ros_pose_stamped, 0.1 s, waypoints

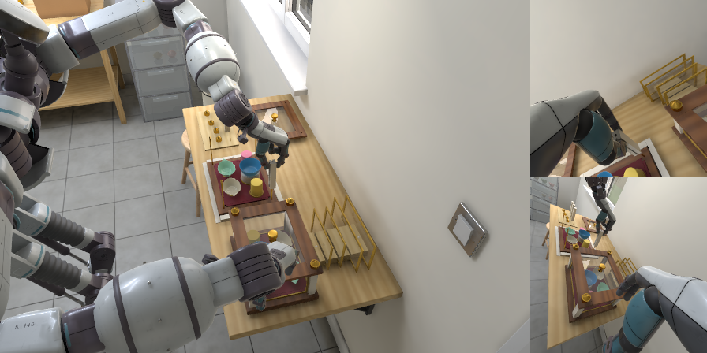R 628 -560 237, 0 -1 -100, 71 71 -1, 90, tips 21 3 153, 34 113 154, 9 113 155. L 752 -108 189, 0 0 -100, -100 -4 0, 5, tips 21 -39 153, 24 -75 155, 9 -55 80. Base. Camera 479 -1037 1067, 19 69 -70, 97 -25 1
right_pose: {position: {x: 0.6278, y: -0.5597, z: 0.2365}, orientation: {x: 0.381, y: 0.924, z: -0.003, w: 0.002}}
right_gripper: {position: 0.0897}
right_thumb: {thumb_x: 0.0211, thumb_y: 0.0029, thumb_z: 0.1531}
right_index: {index_x: 0.0336, index_y: 0.1128, index_z: 0.1543}
right_middle: {middle_x: 0.0092, middle_y: 0.1133, middle_z: 0.1546}
left_pose: {position: {x: 0.7519, y: -0.1078, z: 0.1889}, orientation: {x: 0.723, y: -0.691, z: 0.002, w: 0.001}}
left_gripper: {position: 0.0055}
left_thumb: {thumb_x: 0.0213, thumb_y: -0.0392, thumb_z: 0.1527}
left_index: {index_x: 0.0238, index_y: -0.0749, index_z: 0.1546}
left_middle: {middle_x: 0.0086, middle_y: -0.0553, middle_z: 0.0797}
base: {forward: 0.0000, left: 0.0000, turn_left: 0.000}

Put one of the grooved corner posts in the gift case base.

right_pose: {position: {x: 0.6279, y: -0.5591, z: 0.2367}, orientation: {x: 0.381, y: 0.924, z: -0.003, w: 0.001}}
right_gripper: {position: 0.0903}
right_thumb: {thumb_x: 0.0212, thumb_y: 0.0029, thumb_z: 0.1531}
right_index: {index_x: 0.0336, index_y: 0.1127, index_z: 0.1543}
right_middle: {middle_x: 0.0092, middle_y: 0.1134, middle_z: 0.1546}
left_pose: {position: {x: 0.7519, y: -0.1076, z: 0.1519}, orientation: {x: 0.723, y: -0.691, z: 0.010, w: 0.001}}
left_gripper: {position: 0.0000}
left_thumb: {thumb_x: 0.0222, thumb_y: -0.0465, thumb_z: 0.1508}
left_index: {index_x: 0.0246, index_y: -0.0684, index_z: 0.1524}
left_middle: {middle_x: 0.0086, middle_y: -0.0553, middle_z: 0.0796}
base: {forward: 0.0001, left: 0.0000, turn_left: 0.000}
